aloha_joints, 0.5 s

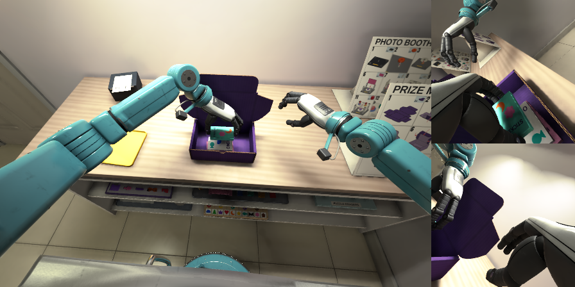R joints 34 51 -38 107 51 -20 4, 573 -186 160, 50 36 -79, 64 46 62, 40, tips 15 19 125, 21 74 126, 4 74 125. L joints 65 15 -57 71 78 -72 -47, 537 15 96, 0 0 -100, -4 100 0, 75, tips 15 -2 125, 21 -92 126, 4 -92 125. Torso joints 280. Base. Head 5 54. Camera 151 6 564, 58 5 -81, 8 -100 0
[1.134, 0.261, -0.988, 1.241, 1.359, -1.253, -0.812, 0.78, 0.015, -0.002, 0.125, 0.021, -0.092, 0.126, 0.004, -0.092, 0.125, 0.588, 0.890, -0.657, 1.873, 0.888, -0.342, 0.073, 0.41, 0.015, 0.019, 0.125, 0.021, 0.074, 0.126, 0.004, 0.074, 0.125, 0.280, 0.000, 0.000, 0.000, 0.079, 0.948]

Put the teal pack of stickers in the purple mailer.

[1.070, 0.231, -1.000, 1.140, 1.341, -1.180, -0.912, 0.63, 0.016, -0.017, 0.125, 0.021, -0.082, 0.126, 0.004, -0.087, 0.125, 0.588, 0.890, -0.657, 1.873, 0.888, -0.342, 0.074, 0.41, 0.015, 0.019, 0.125, 0.021, 0.073, 0.126, 0.004, 0.074, 0.125, 0.280, 0.000, 0.000, 0.000, 0.078, 0.949]
